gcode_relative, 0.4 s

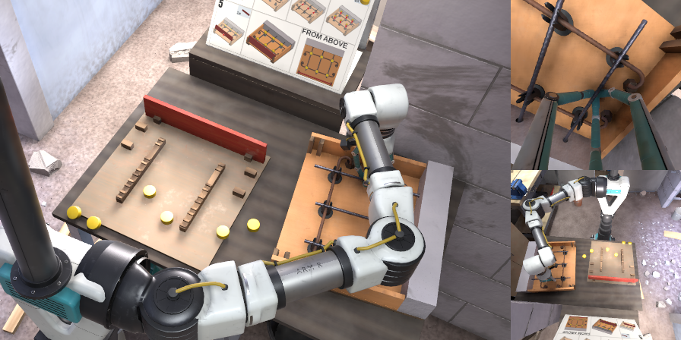R 656 -436 53, 1 -6 -100, 100 9 0, 0, tips 0 -8 199, 5 2 199, -5 2 199. Base. Camera -236 -400 1243, 55 16 -82, 37 -93 6

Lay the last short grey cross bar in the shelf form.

G91 G1 X1.6 Y-21.0 Z-1.1
